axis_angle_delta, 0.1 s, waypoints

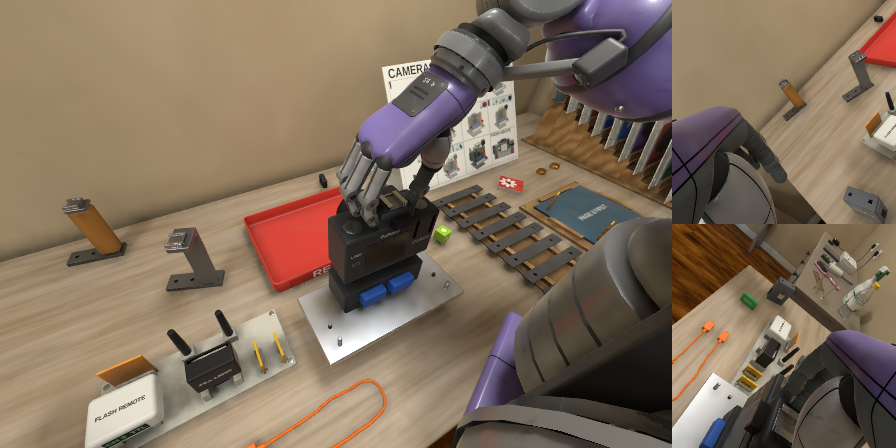R 270 -298 227, 7 -4 -100, 41 91 -1, 41, tips 14 18 124, 21 74 125, 4 74 126, -12 75 121. L 390 280 329, 0 0 -100, -77 64 0, 29, tips 15 -16 124, 15 -77 125, 7 -44 74, -10 -40 66. Base. Head -50 43. Camera 158 -64 434, 47 -56 -68, -77 -64 0

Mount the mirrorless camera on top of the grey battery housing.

right position: 0.0 0.0 -0.2; rotation: 0.20 0.54 0.82 0.7; gripper: 2.6; thumb: 0.6 4.9 -2.1; index: -0.1 -2.8 -0.9; middle: 0.0 -1.6 -0.6; ring: 0.0 -0.7 -0.2
left position: 0.0 0.0 -0.1; gripper: 2.9; thumb: 0.0 0.0 0.0; index: 0.0 0.1 0.0; middle: 0.0 0.0 -0.1; ring: 0.0 0.0 0.0
base: 0.0 0.0 0.0
head: 0.2 0.0
